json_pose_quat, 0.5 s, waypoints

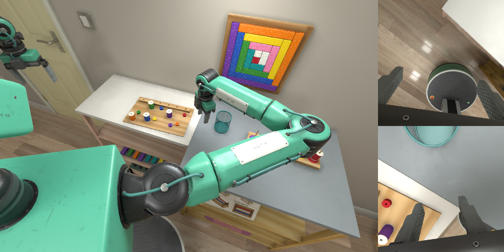R 463 -447 138, 0 0 -100, -97 -24 0, 51. L 637 238 296, 0 0 -100, 0 -100 0, 110. Base. Camera -77 -271 753, 62 -13 -77, -17 -98 2
{"right": {"position": [0.463, -0.447, 0.138], "rotation": [0.000, -0.788, 0.616, 0.000], "gripper": 0.051}, "left": {"position": [0.637, 0.238, 0.296], "rotation": [0.001, -1.000, 0.000, 0.001], "gripper": 0.110}, "base": [0.000, 0.000, 0.000]}

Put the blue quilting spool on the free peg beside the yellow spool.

{"right": {"position": [0.553, -0.264, 0.139], "rotation": [0.003, -0.788, 0.616, 0.000]}, "left": {"rotation": [0.000, -1.000, 0.000, 0.001]}}
